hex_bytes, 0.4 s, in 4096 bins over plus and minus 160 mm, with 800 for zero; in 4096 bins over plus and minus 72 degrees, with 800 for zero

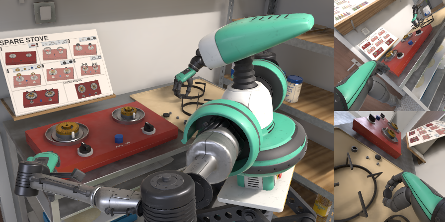R 116 678 1558, -1 100 1, -88 -1 -48, 25, tips 15 26 124, 24 66 125, 6 67 125, -10 41 57, -22 41 51. L -284 608 762, -6 92 39, 13 39 -91, 90, tips 15 6 125, 21 -99 126, 4 -99 125, -12 -100 122, -28 -99 104. Base. Camera 729, 2 44 90, 100 -5 0

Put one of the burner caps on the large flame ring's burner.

88B9EB66D7F77F6835E4380081B7F58008008008017F27FB7FF80E7F3800800800800800800800800800103800800800800800800800800800800800800800800800800800800
